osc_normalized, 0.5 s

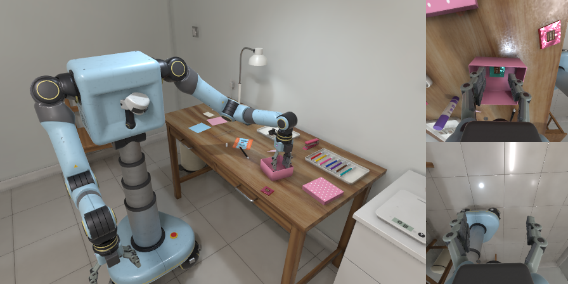R 507 -241 20, -5 0 -100, 0 -100 0, 104. L 445 536 51, -1 0 -100, -26 -97 0, 46. Camera 1073 -269 755, -71 49 -50, 57 82 -1

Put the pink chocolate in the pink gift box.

[0.000, 0.000, 0.000, 0.000, 0.000, 0.000, -1.00, 0.124, -0.247, 0.153, 0.018, -0.105, 0.214, -0.12]
